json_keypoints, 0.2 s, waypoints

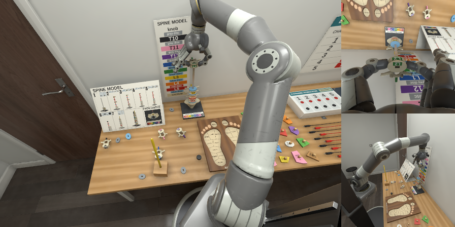R 524 -445 373, 7 4 -100, 70 71 8, 40, tips 0 -36 159, 30 98 175, 0 28 160, -30 101 174. Base. Camera 122 156 858, 46 -44 -77, -76 -64 -8
{"arm": {"points": [515.1, -449.1, 492.1, 502.9, -466.3, 370.2, 544.8, -423.2, 374.8], "thumb": [0.0, -35.5, 159.2], "index": [30.3, 98.3, 175.2], "middle": [0.0, 28.0, 159.7], "ring": [-30.3, 101.3, 174.4]}, "base": [0.0, 0.0, 0.000]}

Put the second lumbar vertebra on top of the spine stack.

{"arm": {"points": [512.9, -447.3, 476.8, 508.3, -461.5, 355.6, 539.9, -428.8, 359.2], "thumb": [0.0, -30.0, 157.2], "index": [30.3, 98.4, 175.3], "middle": [0.0, 19.9, 156.2], "ring": [-30.3, 107.6, 169.6]}, "base": [0.2, 0.0, 0.000]}
